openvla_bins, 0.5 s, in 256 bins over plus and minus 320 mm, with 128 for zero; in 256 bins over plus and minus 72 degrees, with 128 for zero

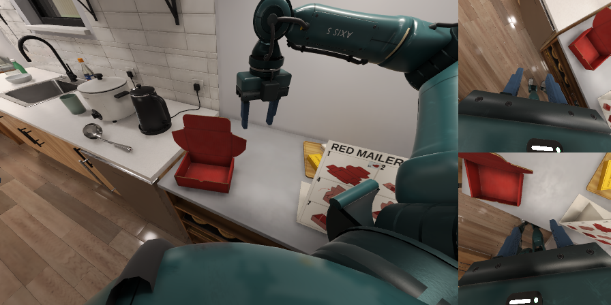R 76 -83 410, 0 72 70, 97 -18 18, 60. L -349 49 194, -13 45 88, 91 -29 28, 46. Base. Head -24 44. Camera 1434, 0 -72 -69

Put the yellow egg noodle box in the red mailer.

155 125 147 132 177 171 168 128 128 128 128 128 128 108 128 128 128 128 128
